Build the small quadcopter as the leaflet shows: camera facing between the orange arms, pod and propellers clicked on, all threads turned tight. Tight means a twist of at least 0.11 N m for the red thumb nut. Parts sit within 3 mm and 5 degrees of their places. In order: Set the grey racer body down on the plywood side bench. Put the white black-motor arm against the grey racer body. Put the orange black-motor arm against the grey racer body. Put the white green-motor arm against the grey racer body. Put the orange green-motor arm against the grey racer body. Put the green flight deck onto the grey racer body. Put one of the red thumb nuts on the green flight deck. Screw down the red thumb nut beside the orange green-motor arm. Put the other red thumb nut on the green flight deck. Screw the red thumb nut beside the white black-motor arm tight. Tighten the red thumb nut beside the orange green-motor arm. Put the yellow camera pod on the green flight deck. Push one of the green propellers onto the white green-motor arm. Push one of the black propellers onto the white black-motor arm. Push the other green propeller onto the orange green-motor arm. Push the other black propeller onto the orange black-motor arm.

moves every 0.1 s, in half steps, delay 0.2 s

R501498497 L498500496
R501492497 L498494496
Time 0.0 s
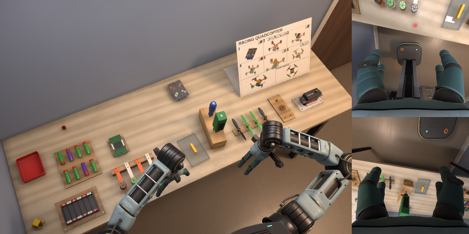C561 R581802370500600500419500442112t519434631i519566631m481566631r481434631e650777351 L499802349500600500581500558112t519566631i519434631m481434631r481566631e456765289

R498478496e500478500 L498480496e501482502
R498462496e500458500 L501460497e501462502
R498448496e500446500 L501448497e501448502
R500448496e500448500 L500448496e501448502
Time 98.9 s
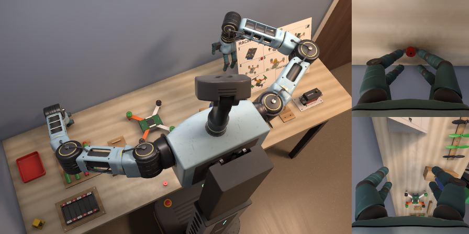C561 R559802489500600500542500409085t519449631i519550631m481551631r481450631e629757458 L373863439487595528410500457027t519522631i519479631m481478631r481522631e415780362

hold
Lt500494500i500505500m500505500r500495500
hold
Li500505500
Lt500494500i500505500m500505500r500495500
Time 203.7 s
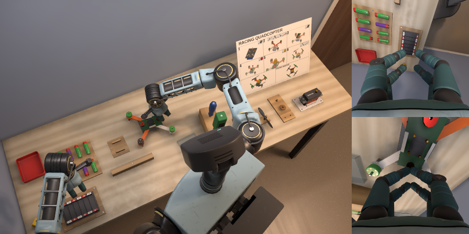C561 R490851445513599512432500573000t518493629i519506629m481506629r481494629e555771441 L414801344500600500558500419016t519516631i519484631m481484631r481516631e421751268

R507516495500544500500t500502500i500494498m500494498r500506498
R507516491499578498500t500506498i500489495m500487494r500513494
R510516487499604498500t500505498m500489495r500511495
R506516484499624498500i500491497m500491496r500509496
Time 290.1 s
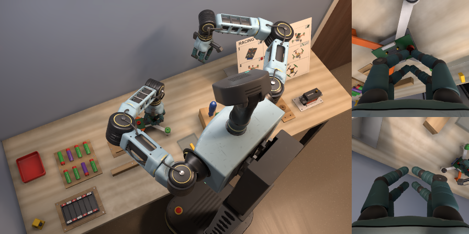C561 R535801491500600500438500422005t519489631i519510631m481510631r481489631e609762487 L482852438497599485599500484002t519509629i519490629m481493629r481505629e456766383

L491524499496544500500i500519491m500515492r500485492
L496524500496528500500t499488495i500521490m500516491r500484491
L497522499
L497514499r500484491
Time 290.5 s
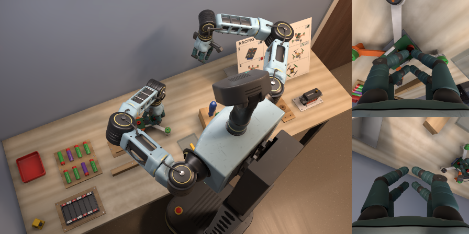C561 R535801491500600500438500422005t519489631i519510631m481510631r481489631e609762487 L481852439493599487591501459002t520509629i519490629m481494629r481504629e456766383

L499508498t499487495
L500502500
L500498500496502502500
Lt499488495i500520491m500515492r500485492
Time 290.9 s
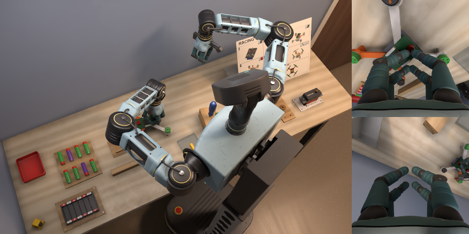C561 R535801491500600500438500422005t519489631i519510631m481510631r481489631e609762487 L481852439493599486591500458002t520509630i519491630m481494629r481504629e456766383

Lt499490496i500517492m500513494r500487493
Lt499491497i500514494m500510496r500490495
Lt499493497i500511495m500507497r500493496
Lt499495498i500509496m500505498r500495498
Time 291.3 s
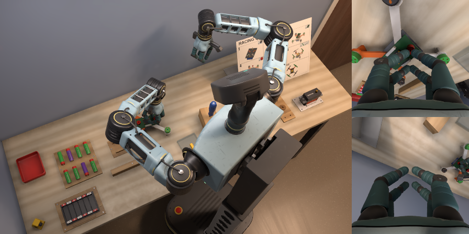C561 R535801491500600500438500422005t519489631i519510631m481510631r481489631e610762487 L481852439492599485591500458002t519509630i519491631m481493629r481505629e456765384

Lt499497499i500506498m500503499r500498499
L501498497t499498500i500504499m500501500r500499500
L501494497t499499500i500503499m500499500r500501500
Li500502499
L500494496t500500499m500499500r500501500
Li500501499m500499500
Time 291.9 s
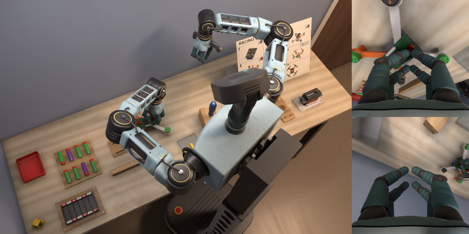C561 R535801491500600500438500422005t519489631i519510631m481510631r481489631e610762487 L481851439492599485591500458002t519509631i519491631m481492630r481506630e456765384

Lt500502501i500498501m500498502r500504502
L499500498m500498501r500503501
Lr500503501
hold
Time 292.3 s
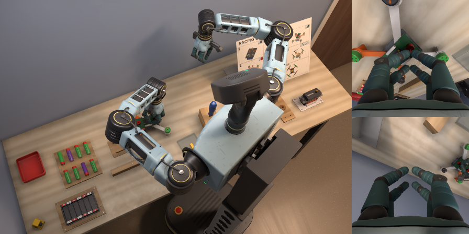C561 R535801491500600500438500422005t519489631i519510631m481510631r481489631e610762487 L481851439492599485590500457003t519510631i519491631m481490631r481509631e456765384

Lt500506500i500494500m500494500r500506500
Lr500506500
L500498496
hold
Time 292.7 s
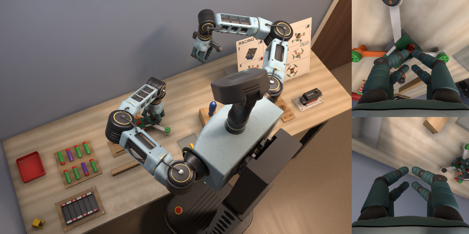C561 R535801491500600500438500422005t519489631i519510631m481510631r481489631e610762487 L481851439492599485590500457011t519514631i519487631m481486631r481513631e456765384

hold
L499498498
L499496498
hold
L501496497
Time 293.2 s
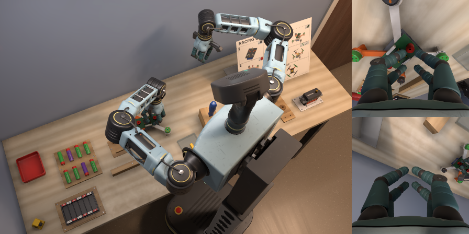C561 R535801491500600500438500422005t519489631i519510631m481510631r481489631e610762487 L481851439492599485590500457016t519516631i519484631m481484631r481516631e456765384

hold
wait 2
L499500498t500495500i500505500m500505500r500495500
L499502498
L499504498t500495500
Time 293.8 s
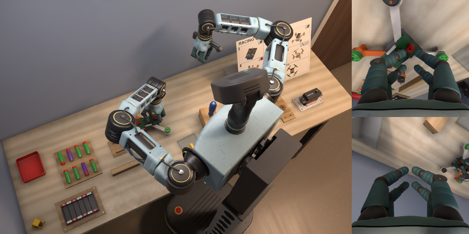C561 R535801491500600500438500422005t519489631i519510631m481510631r481489631e610762487 L481850439492599485590500457016t519516631i519484631m481484631r481516631e456764384

L501506497t500497499i500504499m500504499r500496499
L501508497t500491496i500513494m500513494r500487494
L501510497t500499500i500501500m500501500r500499500
L498512496t500501501i500498501
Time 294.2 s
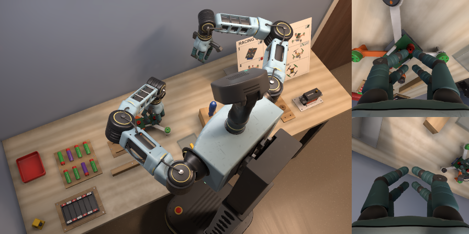C561 R535801491500600500438500422005t519489631i519510631m481510631r481489631e610762487 L481851439492598484590500457002t519509630i519491630m481491630r481509630e456765384

L498516496t500504502
L497520497
L497526497t500505503i500495503
Lt500506503i500494503
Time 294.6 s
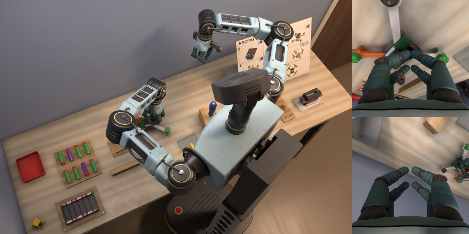C561 R535801491500600500438500422005t519489631i519510631m481510631r481489631e610762487 L481852439493599485590500457000t518507629i519493629m481490631r481509631e456765384

L497526497498502501500
L495526498496510502500t500507503i500493503
L497524497496524502500i500491505
L495524498494540502500i500489506e512502512
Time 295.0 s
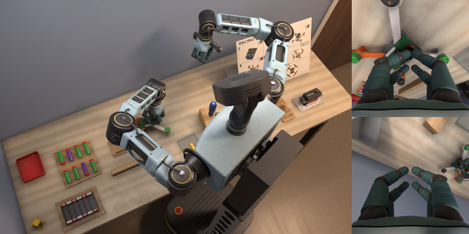C561 R535801491500600500438500422005t519489631i519510631m481510631r481489631e609762487 L481852439493599487590501457000t518510631i519494628m481490631r481510631e456766383

L494524501494552502500i500488506
L494524501494552502500t500499500i500496503m500504499r500496499
L496524500496544502500t500494498i500503500m500510496r500490496
L498524496496528502500t500490495i500508497m500515493r500485493
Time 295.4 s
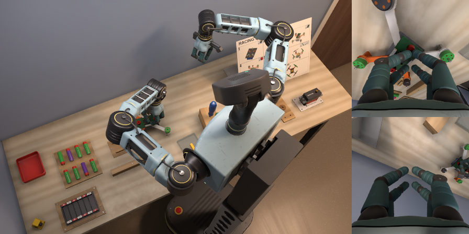C561 R535801491500600500438500422005t519489631i519510631m481510631r481489631e610762487 L480852440489599488579501439000t519511631i519495628m481490631r481510631e456764384

L500522496t500491496m500512494r500488494
L502514495
L503506497t500490496i500511496m500515492r500485492
L503500497t500487494i500515493m500519489r500482489
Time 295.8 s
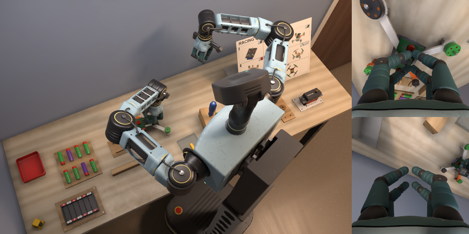C561 R535801491500600500438500422005t519489631i519510631m481510631r481489631e610762487 L479852440488599490569501427000t519509629i519496626m481494629r481506629e456764384

L503498497496502502500r500481489
L503496497t500487494i500514493m500518490r500482490
Lt500488495i500512494m500516491r500484491
Lt500495498i500504499m500509496r500491496
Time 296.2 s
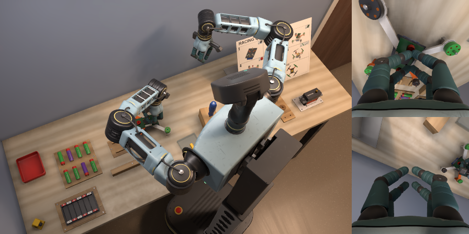C561 R535802491500600500438500422005t519489631i519510631m481510631r481489631e610762487 L479852440487599489568501427000t519508629i519497627m481495629r481505629e456764384

Lt500503502i500492504m500495502r500505502
Li500493504
hold
Li500494503
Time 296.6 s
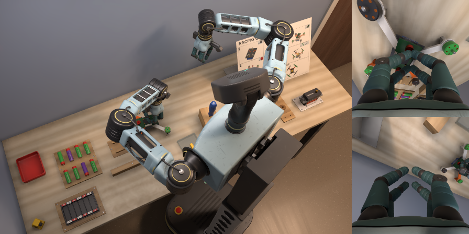C561 R535801491500600500438500422005t519489631i519510631m481510631r481489631e610761487 L479852440487598488568500426000t519510631i519495629m481492630r481508630e457763384

L499496498i500494503
L499494498i500493503
Li500493503
Li500495502
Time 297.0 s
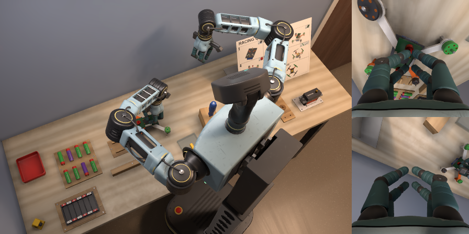C561 R535801491500600500438500422005t519489631i519510631m481510631r481489631e610761487 L479851440487598489568500426004t519510631i519490631m481490631r481510631e456763384

Li500499500
Li500502499
hold
Lt500506500i500496499m500494500r500506500
hold
Li500496500
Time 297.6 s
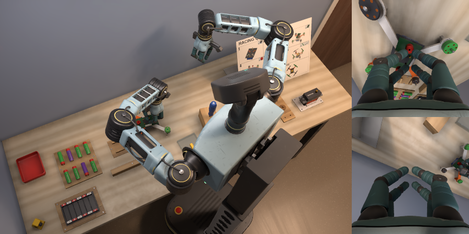C561 R535801491500600500438500422005t519489631i519510631m481510631r481489631e610761487 L479851440487598488568500426006t519510631i519488631m481490631r481510631e456763384

Lr500503500
hold
L498498496
L498496496
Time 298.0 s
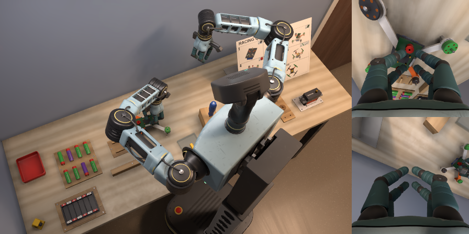C561 R535801491500600500438500422005t519489631i519510631m481510631r481489631e610761487 L479851440487598488568500426016t519516631i519484631m481484631r481516631e456763384

hold
L501496497
hold
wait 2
L499500498t500495500i500505500m500505500r500495500
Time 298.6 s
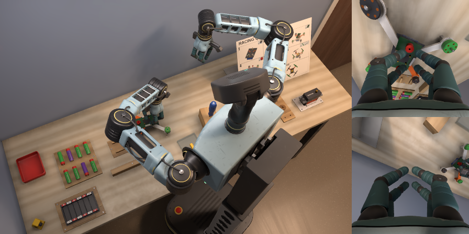C561 R535801491500600500438500422005t519489631i519510631m481510631r481489631e610761487 L479850440487598488568500426016t519516631i519484631m481484631r481516631e456763384

L498502501
Li500505500m500505500
L499506498t500497499i500506498m500505498r500495498
L501508497t500491496i500515494m500514494r500486494
L500512496t500497499i500505498m500505498r500495498
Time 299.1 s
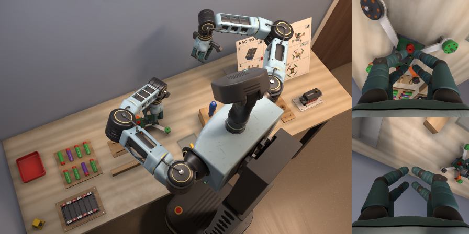C561 R535801491500600500438500422005t519489631i519510631m481510631r481489631e610761487 L479851440487598488568500426007t519512631i519489631m481489631r481512631e457763384

L499512498t500493497i500510495m500511495r500490495
L498516496t500503502i500495502m500496502r500504502
L498520496i500493503
L498522496i500494503m500497502r500503502
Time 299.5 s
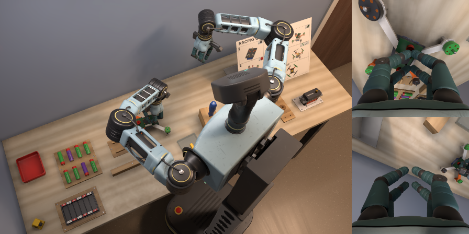C561 R535801491500600500438500422005t519489631i519510631m481510631r481489631e610761487 L479852441487599489568501426000t519509630i519496628m481494629r481507629e457764385

L498524496t500498499i500501500m500505498r500496498
L498524496498502501500t500495498i500507498m500512495r500489495
L498524496498510501500t500493497i500509497m500513494r500487494
L497524499496522502500t500491497i500512496m500514493r500486493
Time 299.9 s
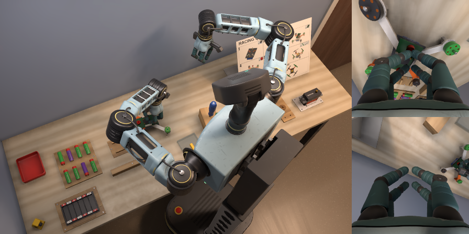C561 R535801491500600500438500422005t519489631i519510631m481510631r481489631e610761487 L479852440488599490568501427000t519509629i519495627m481493630r481508630e456764384

L496524500497540503500t500488495i500516493m500517490r500483490
L494522502497552503500m500518490r500482490
L494522502497552503500m500517490r500483491
L494522502497544503500
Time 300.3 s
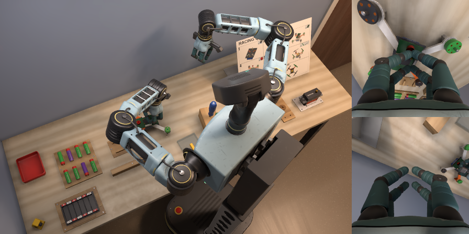C561 R535801491500600500438500422005t519489631i519510631m481510631r481489631e610762487 L479852441487599492557501418000t519508629i519497627m481495629r481506629e456764384

L496522500497528503500
hold
L497514497497506503500
L497506497
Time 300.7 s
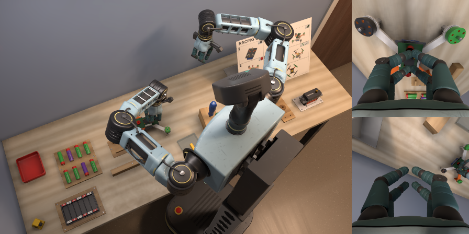C561 R535801491500600500438500422005t519489631i519510631m481510631r481489631e610762487 L479852442485599495537501407000t520508629i519498627m481495629r481506629e456764384

L497502497
L498498496i500513493m500516491r500484491
L498498496t499489496i500512494m500515492r500485492
L498498496t499490496i500510495m500514493r500486493
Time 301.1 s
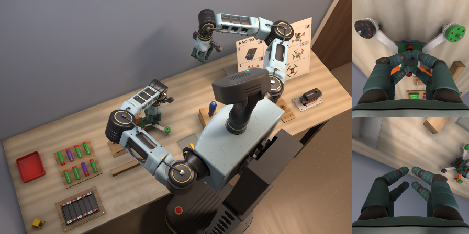C561 R535802491500600500438500422005t519489631i519510631m481510631r481489631e610762487 L479852442485599494535500406000t519509629i519498627m481495629r481506629e456763384

Lt499492497i500509496m500512494r500488494
Lt500494497i500506497m500509495r500491495
Lt500495498i500504498m500507497r500493497
Lt500502501i500492503m500495502r500505502
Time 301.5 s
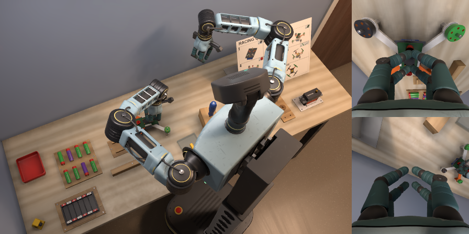C561 R535801491500600500438500422005t519489631i519510631m481510631r481489631e610762487 L478852442484598494535500406000t519508630i519497628m481494629r481506629e456763384

L501498497i500493503r500504502
L501494497
L499494498t500501501i500494503r500502501
Li500494502
Li500498501
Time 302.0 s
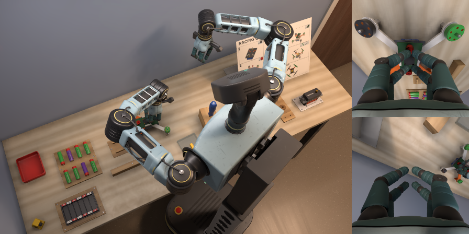C561 R535801491500600500438500422005t519489631i519510631m481510631r481489631e610761487 L478851442484598494535500406003t519510631i519491630m481490631r481510631e456763384

hold
hold
Lt500505500i500495500m500494500r500506500
L501498497
hold
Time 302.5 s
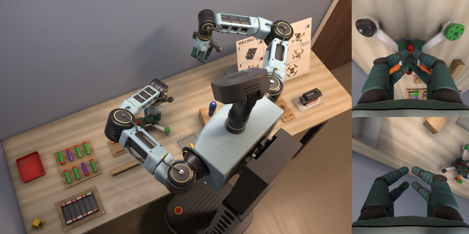C561 R535801491500600500438500422005t519489631i519510631m481510631r481489631e610761487 L478851442484598494535500406007t519511631i519489631m481489631r481511631e456762384

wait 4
L499498498
L499496498
hold
L500496496
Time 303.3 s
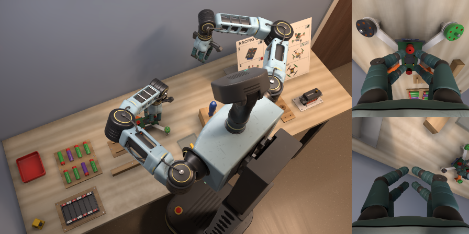C561 R535801491500600500438500422005t519489631i519510631m481510631r481489631e610761487 L478851442484598494535500406016t519516631i519484631m481484631r481516631e456762384

L500498496
hold
hold
L496482495
L488466492
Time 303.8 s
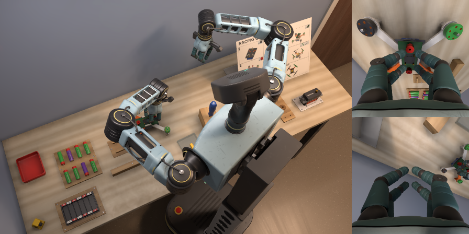C561 R535801491500600500438500422005t519489631i519510631m481510631r481489631e610761487 L478850442484598494535500406016t519516631i519484631m481484631r481516631e456762384

L458460483
L428470474
L405490466
L403508465
